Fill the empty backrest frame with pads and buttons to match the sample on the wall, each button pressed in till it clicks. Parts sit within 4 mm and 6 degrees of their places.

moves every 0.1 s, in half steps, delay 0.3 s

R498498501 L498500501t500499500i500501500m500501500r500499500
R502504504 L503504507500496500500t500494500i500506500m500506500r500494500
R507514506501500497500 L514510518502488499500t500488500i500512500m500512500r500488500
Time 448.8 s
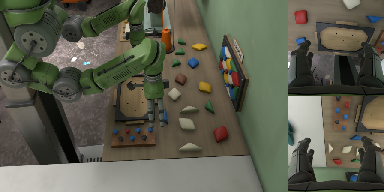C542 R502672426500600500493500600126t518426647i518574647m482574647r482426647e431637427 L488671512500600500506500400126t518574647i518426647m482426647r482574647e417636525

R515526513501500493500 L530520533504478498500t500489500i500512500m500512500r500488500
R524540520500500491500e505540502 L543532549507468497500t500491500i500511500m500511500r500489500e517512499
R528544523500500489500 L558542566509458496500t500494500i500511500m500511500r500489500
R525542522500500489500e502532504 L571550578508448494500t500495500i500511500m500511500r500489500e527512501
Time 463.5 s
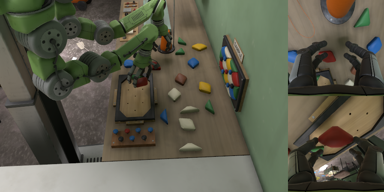C542 R483701510473596497448483416087t518448647i518551646m482546647r482454647e448640455 L518701578508600504598493479047t518531647i518469647m482469647r482531646e444652540

R455514537519460509500e497496519
R472520521514476507500e500500511
R487520510508490503500
R496516500
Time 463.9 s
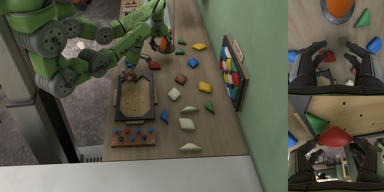C542 R469702522464593499490495401087t518448647i518551646m482546647r482454647e446639460 L518701578508600504598493479047t518531647i518469647m482469647r482531646e444652540

R500506500502500499500
hold
hold
hold
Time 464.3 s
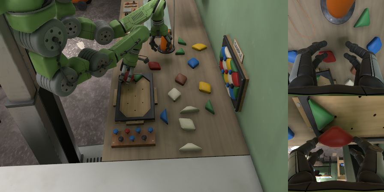C542 R467706525462593500498499400087t518448647i518551646m482546647r482454647e446640462 L518701578508600504598493479047t518531647i518469647m482469647r482531646e444651540

hold
hold
R498498496
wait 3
R498508495502498499500
R497516493501498497500
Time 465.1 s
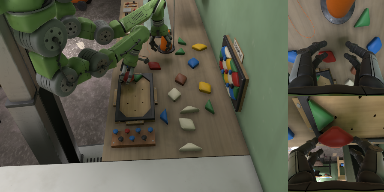C542 R467706525462593500498500400087t518448647i518551646m482546647r482454647e446640462 L518701578508600504598493479047t518531647i518469647m482469647r482531646e444651540

R498518495
R499516498
R500510500
R499506498t500502500i500497500
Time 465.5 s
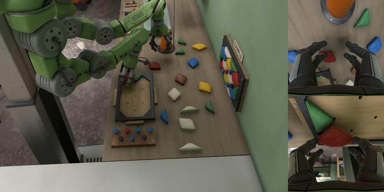C542 R467709524463593500499500400087t518448647i518551646m482546647r482454647e445641461 L518701578508600504598493479047t518531647i518469647m482469647r482531646e444651540

R499502498t500501500i500499500
Rt500499500i500501500
Rt500499500i500501500m500502500r500498500
Rt500498500i500502500m500503500r500497500
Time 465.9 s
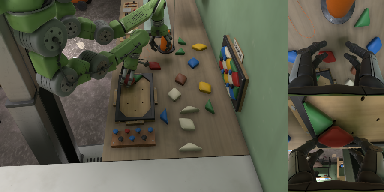C542 R467711524463593500499500400087t518448647i518551646m482546647r482454647e446642461 L518701578508600504598493479047t518531647i518469647m482469647r482531646e444651540

Rt500497500i500503500m500504500r500496500
Rt500497500i500504500m500506500r500494500
Rt500499500i500501500m500506500r500494500
Rt500501500m500504500r500496500
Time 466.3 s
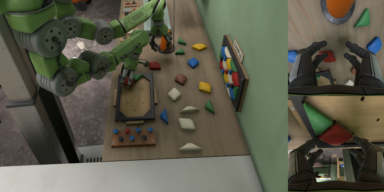C542 R467711524463593500499500400090t518446647i518553646m482548647r482452647e446642461 L518701578508600504598493479047t518531647i518469647m482469647r482531646e444651540

hold
Rt500501500
Rt500501500
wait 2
R497482499
R499466494 L498496496
R513460475501500493500 L503496483
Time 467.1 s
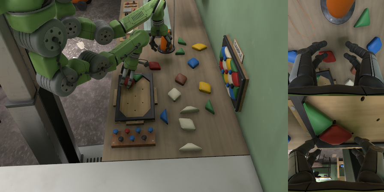C542 R467711524463593500499500400093t518446647i518554646m482553647r482447647e446642461 L518701578508600504598493479047t518531647i518469647m482469647r482531646e444651540

R528460450501502487500 L510498469499500498500
R543472424500504480500 L519498448
R554484404500506476500 L525498432
R560492397501506473500 L526496430497500499500
